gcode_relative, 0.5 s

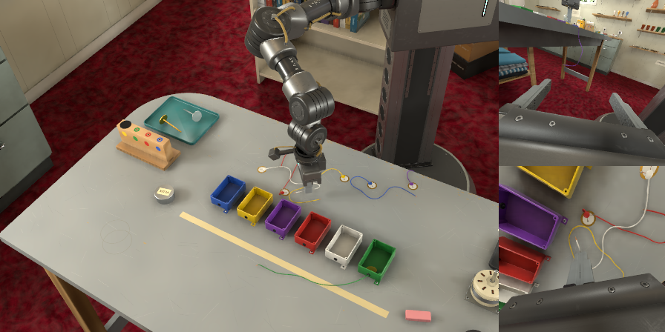R 525 -483 886, 0 0 -100, -100 -8 0, 0. L 474 138 744, -14 -98 -13, -99 14 -3, 110. Camera 1514 -609 2062, -68 -2 -73, 7 99 -8

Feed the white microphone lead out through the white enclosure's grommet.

T1 G91 G1 X0.2 Y0.6 Z23.8
T2 G91 G1 X0.0 Y-0.1 Z0.0
